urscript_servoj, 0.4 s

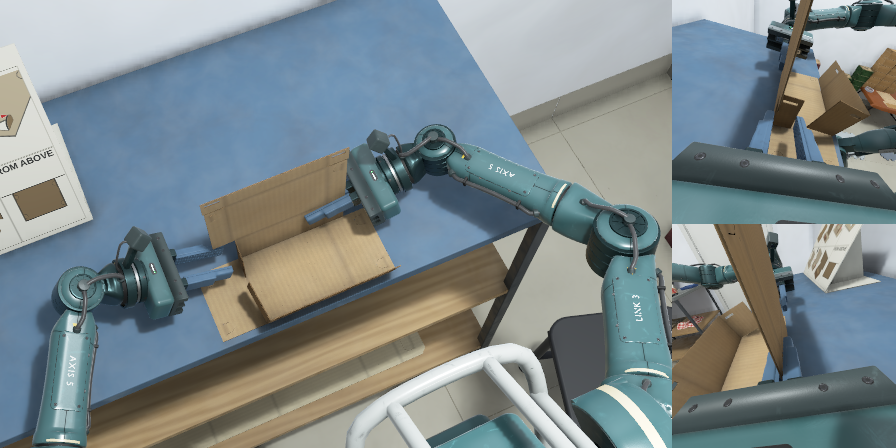R joints 74 34 -87 66 -18 57 -97, 563 -41 57, -1 97 -22, 100 2 3, 1. L joints 57 40 -54 73 -53 69 -76, 548 113 50, 1 -93 -37, -100 -1 0, 29. Torso joints 265. Base. Camera 2 177 1262, 40 -18 -90, -40 -92 1
servoj([1.2835, 0.5928, -1.5181, 1.1517, -0.3162, 0.9862, -1.6924]) # right
rq_move(252) # right
servoj([0.9919, 0.6897, -0.9460, 1.2709, -0.9224, 1.1965, -1.3248]) # left
rq_move(189) # left
set_torso([0.265])
set_base([0.000, 0.000, 0.0000])

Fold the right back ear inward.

servoj([1.2823, 0.5913, -1.5179, 1.1498, -0.3163, 0.9868, -1.6940]) # right
rq_move(255) # right
servoj([1.0446, 0.6560, -0.9449, 1.2026, -0.9228, 1.2369, -1.3142]) # left
